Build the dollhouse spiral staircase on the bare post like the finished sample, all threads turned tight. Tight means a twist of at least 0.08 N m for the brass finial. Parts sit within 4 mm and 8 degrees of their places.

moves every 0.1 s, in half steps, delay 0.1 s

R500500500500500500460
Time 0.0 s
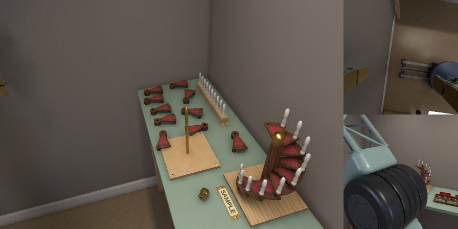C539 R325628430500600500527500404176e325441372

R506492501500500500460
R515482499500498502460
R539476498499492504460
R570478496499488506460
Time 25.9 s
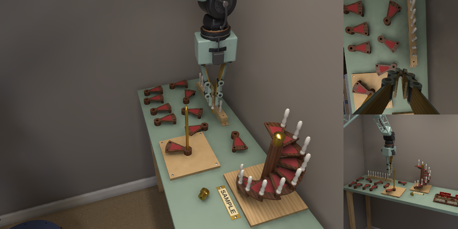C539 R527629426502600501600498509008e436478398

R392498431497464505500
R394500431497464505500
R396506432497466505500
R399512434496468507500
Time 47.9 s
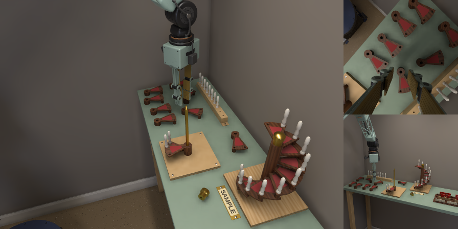C539 R503646454499600499565502576044e428478418

hold
hold
R500498500500500498500
hold
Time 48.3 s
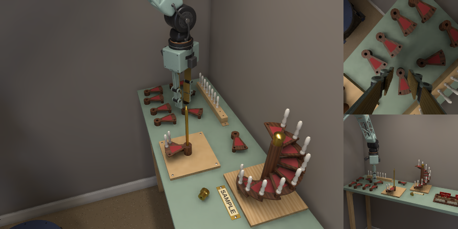C539 R503647454500600500565500576044e428478418

R500500500
R500502498
R500510500
R500522500
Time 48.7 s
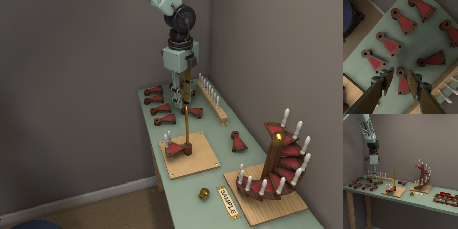C539 R503647454500600500565500576044e428478418

R500536500
R500542500
R500538500
R500528500
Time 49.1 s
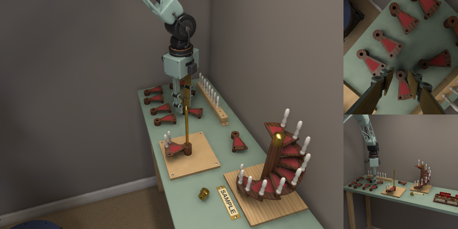C539 R503654454500600500565500576044e430483419

R500514500
hold
hold
R500500500500500500460
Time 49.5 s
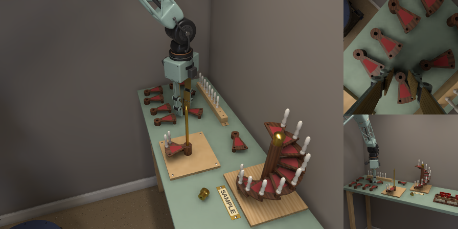C539 R503657454500600500565500576044e431485419

R500500500500500500460
R500500500500500500460
R500500500500500500460
hold
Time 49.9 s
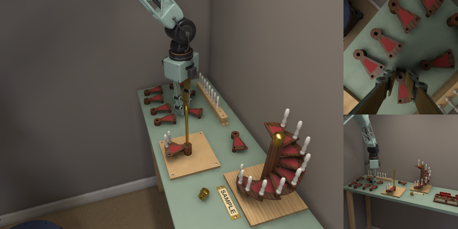C539 R503657454500600500565500576027e431485419

hold
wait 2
R500482500
R500462498500502500500
R500432488500512500500
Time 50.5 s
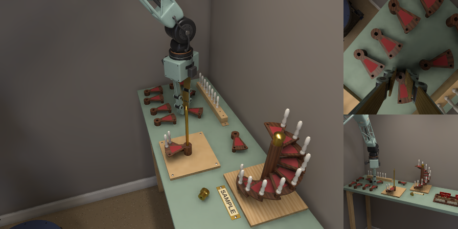C539 R503655454500600500565500576027e431485419

R501414476500526500500
R503398456498548500500
R505392438498568500500
R507394426496578499500
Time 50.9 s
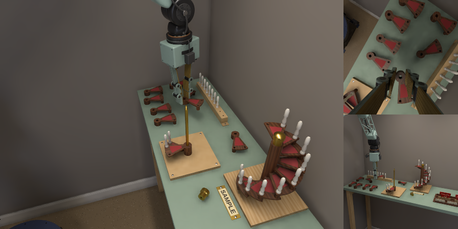C539 R503634445503600500586498551027e424467411

R505398424496582499500
R505402424494584501500
R505404424494584501500
R508408422494582501500
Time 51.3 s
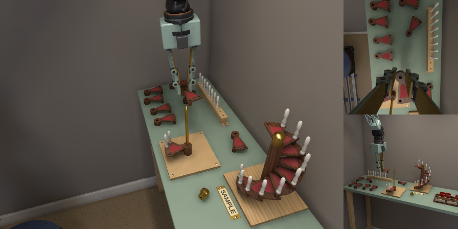C539 R504615432503600498600497501027e419455403

R507414418496582501500
R506428411497584504500
R505444405499584504500
R506462401502582500500
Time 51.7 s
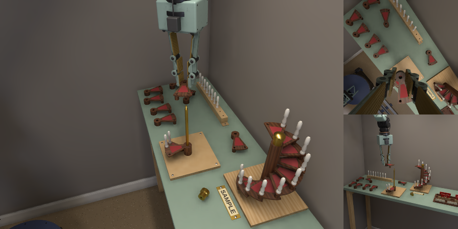C539 R505598414500600496583497444027e414445392

R504478403504578499500
R502496419504564499500
R502510441502546498500
R501526467500526500500
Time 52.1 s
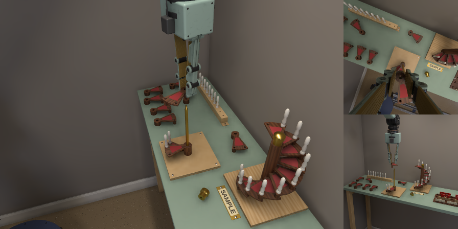C539 R506595395500600500541501409027e413440377

R499532485498510500500
R501524496
hold
hold
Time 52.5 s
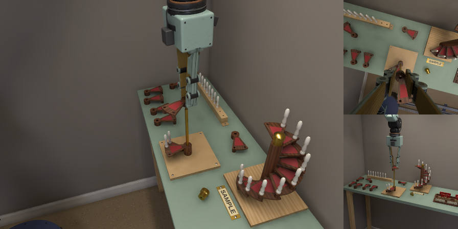C539 R506600393500600500537500407027e415442376

hold
hold
R500508500
R500516500
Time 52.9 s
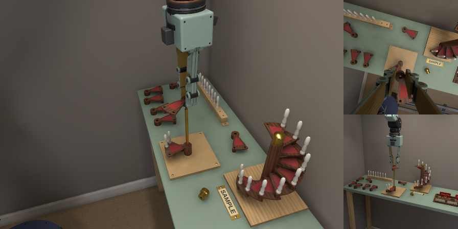C539 R506600393500600500537500407027e415442376

R500524500
R500524500
R500522500
R500518500
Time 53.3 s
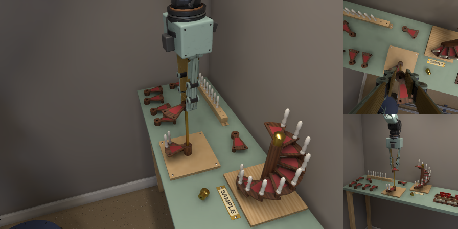C539 R506604393500600500537500407027e417444377

hold
hold
hold
R500500500
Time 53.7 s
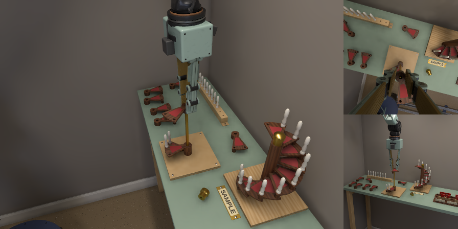C539 R506606393500600500537500407027e418445377

R500502500
R500512500
R500524500
R500544500
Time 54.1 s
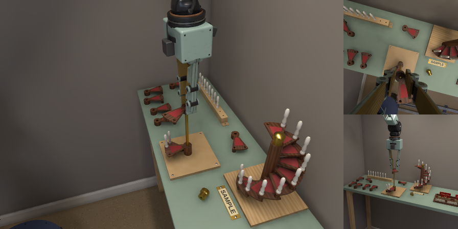C539 R506608393500600500537500407027e419446377

R500560500
R498578500
R500588500
R498590500
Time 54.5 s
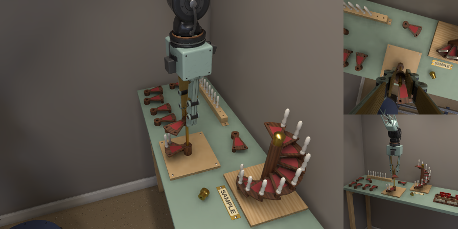C539 R506621393499600499537500407027e424452378

R500588500
R500580500
R500564500
R500544500
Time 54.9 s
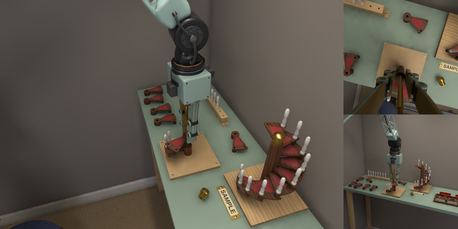C539 R506639393499600499537500407027e431463379

R498528500500500498517
R500514500
hold
hold
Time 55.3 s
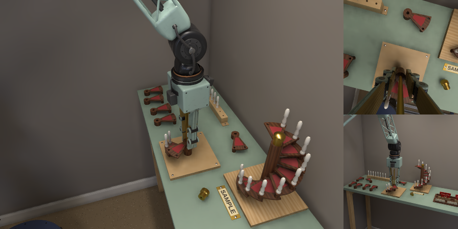C539 R506644393500600500537500407036e434467380

hold
hold
hold
hold
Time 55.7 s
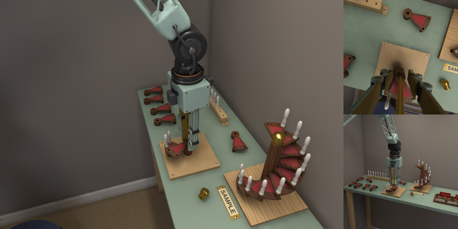C539 R506644393500600500537500407044e434467380

R500484500
R502466500
R507452506500494500500
R517450518500484500500
R532458541500466502500
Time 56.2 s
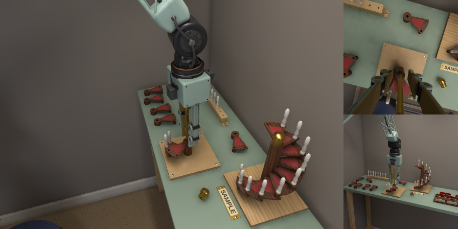C539 R506638393501600500538500408044e432463379

R544466564500448500500
R555476589500434500500
R558480604500426500500
R561484612500424500500
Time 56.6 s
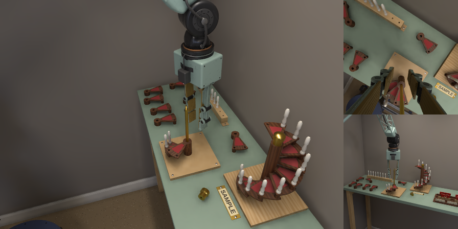C539 R515630405500600500567500426044e432465386

R560488614500422498482
R560490614502422498500
R561490612502422498500
R558498604503428496500
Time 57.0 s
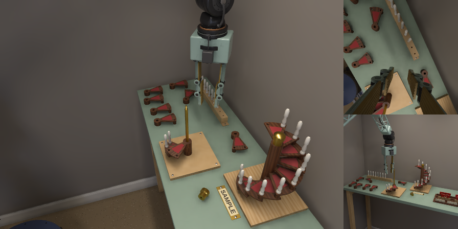C539 R529626431498600499598501480039e436481402

R550506594503436496500
R537518569503452496500
R525530546505470497500
R512538521505486497500
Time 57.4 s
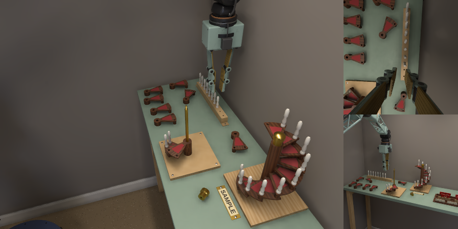C539 R538628449498600498598502522026e440496411

R505538507503494496500
R500526500
hold
hold
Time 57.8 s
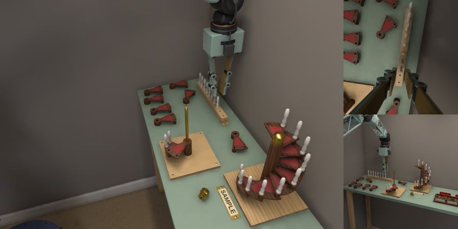C539 R539634451499600499596501526026e441499411

hold
R500512500
R500524500
R502542500
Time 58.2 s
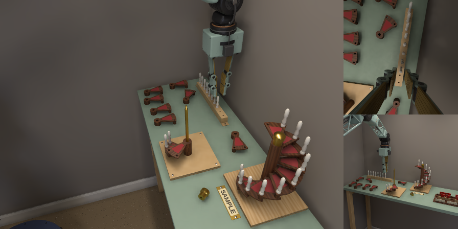C539 R539634450500600500597500526026e441498411

R502548500
R500544500
R500532500
R498514500
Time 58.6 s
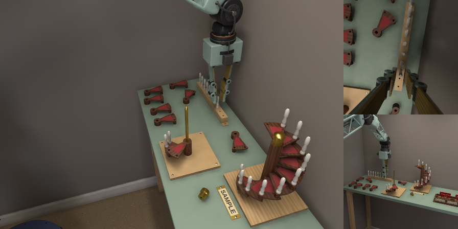C539 R539644450499600499597501526026e442504412

R500506500
hold
R500500500500500500474
hold
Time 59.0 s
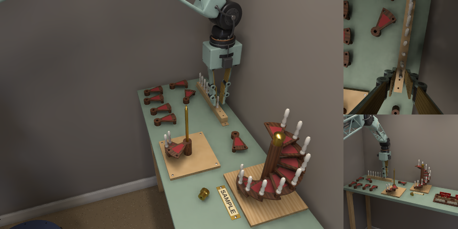C539 R539646450500600500597500526026e443505412

hold
hold
hold
hold
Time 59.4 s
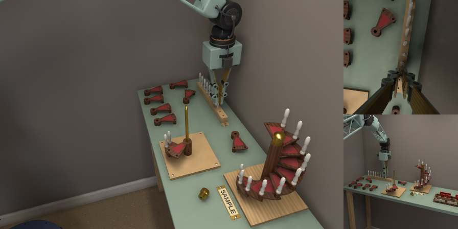C539 R539646450500600500597500526008e443505412

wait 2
R500482500
R500462500
R498438498
R493428493
R477436475500494500500
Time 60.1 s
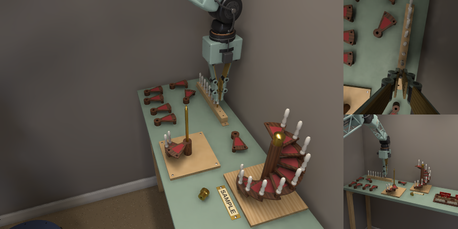C539 R539639450500600500597500526008e441500412

R459450453498488500500
R437462428498482500500
R422464413496478501500
R412468402496476501500
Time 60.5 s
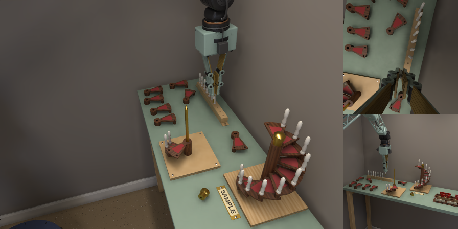C539 R531628441503600500594498533008e435481406

R412474400495476503500
R412478400495476503500
R412480400493474503500
R413480398493474503500
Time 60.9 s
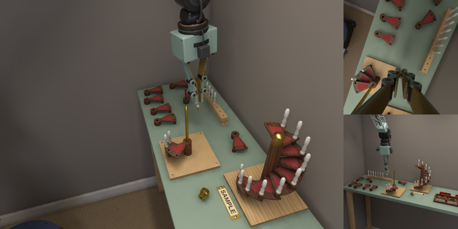C539 R511621418506600499586496551008e422454392

R417484397495476503500
R426490391497478505500
R437500391498478508500
R456516405500482510500
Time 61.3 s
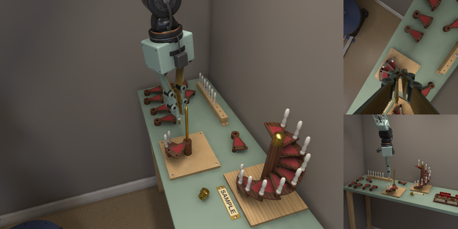C539 R495619399507600498577496564008e416444383

R474532427502488513500
R488542459
R497540483499498506500
R499526496
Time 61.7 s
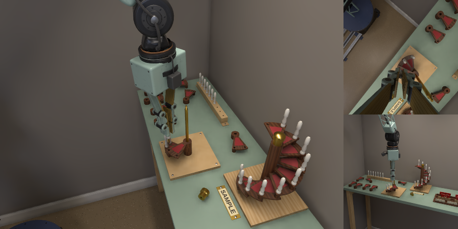C539 R489624384501600501570499571008e418444373

hold
hold
hold
R500510500
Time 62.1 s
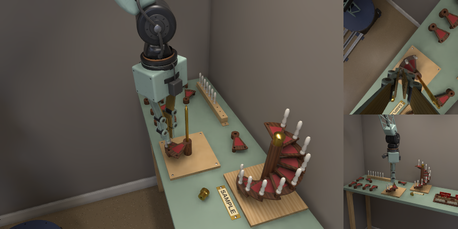C539 R488627383500600500570500571008e420447373

R500518500
R502522498
R500520498
R500518498
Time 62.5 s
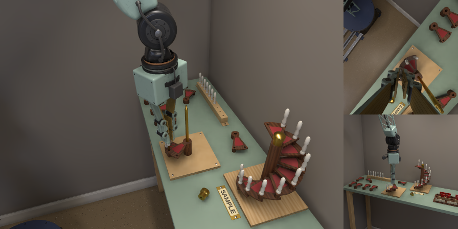C539 R489630383500600500570500571008e422449373

R502520498
R500520498
R500518500
R500512500
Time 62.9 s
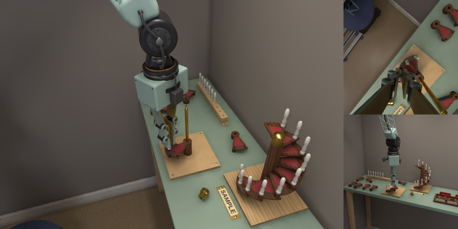C539 R489635383500600500570500571008e424452373

hold
hold
hold
R500500500500500500518
